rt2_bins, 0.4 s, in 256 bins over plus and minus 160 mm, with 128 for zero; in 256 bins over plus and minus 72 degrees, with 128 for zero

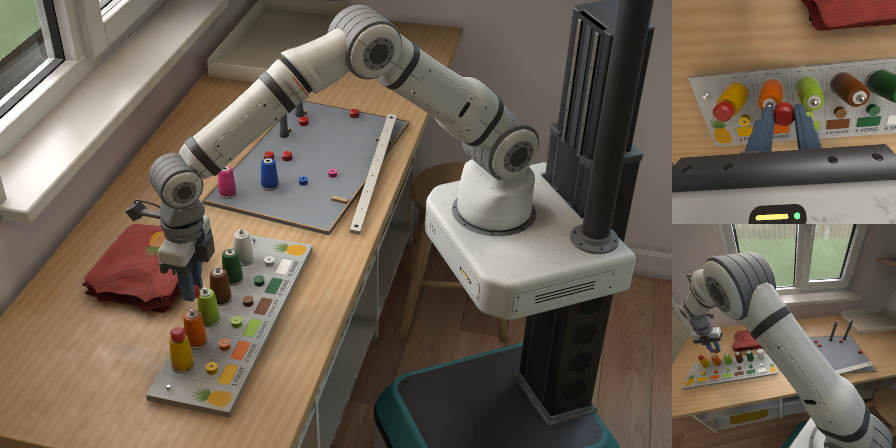R 682 94 124, 0 -1 -100, -57 -82 1, 22. Base. Camera 820 1350 1176, -24 -76 -60, -95 32 -2

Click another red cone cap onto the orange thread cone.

0 133 139 122 128 128 128 214 128 128 128
